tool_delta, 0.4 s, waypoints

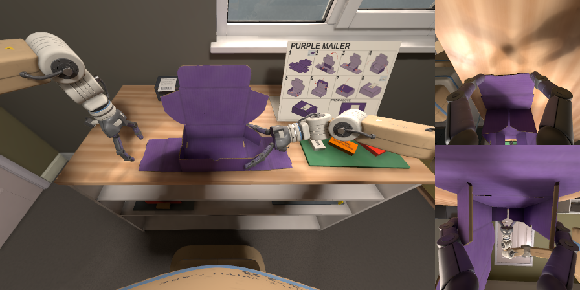R 92 425 354, -93 38 1, -1 0 -100, 126, tips 0 -89 137, 0 88 138. L -289 436 355, 17 99 0, 0 0 100, 83, tips 0 50 146, 0 -49 147. Base. Head 0 50. Camera 473, 0 77 64, 100 0 0

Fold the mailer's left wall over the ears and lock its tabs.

R500501500500501500500t500505503i500491504 L500495519500500500501t500500500i500500500 B500500500 E499500
